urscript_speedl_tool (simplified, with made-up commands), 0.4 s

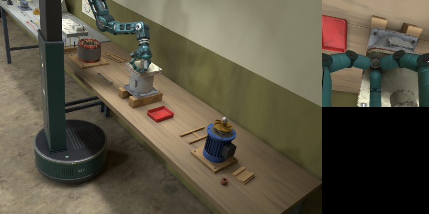R -8 759 1654, 0 100 1, -35 -1 94, 17, tips 0 -17 136, 14 8 136, -14 8 136. Base. Camera 986, 7 51 86, 99 -13 0

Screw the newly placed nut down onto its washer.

speedl(in_tool([0.000, 0.000, 0.000, 0.01, 0.00, -0.61]), a=5)
rq_move(226)
set_thumb([0.000, 0.000, 0.000])
set_index([0.000, 0.000, 0.000])
set_middle([0.000, 0.000, 0.000])
set_base([0.000, 0.000, 0.000])
